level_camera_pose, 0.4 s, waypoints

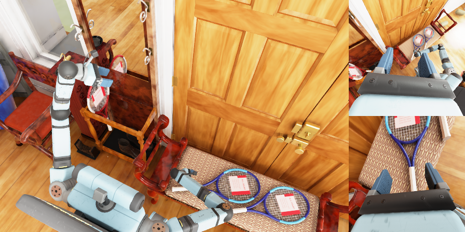R 161 1755 695, 72 68 9, 11 2 -99, 79. L -288 876 820, 78 56 29, 35 0 -94, 60. Camera 2440, 1 82 57, 100 -2 0
R540939424572568509511502401079 L428719455578556529535500406060

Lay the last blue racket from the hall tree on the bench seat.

R540937424573568509511502401079 L428719455578555530535501406060
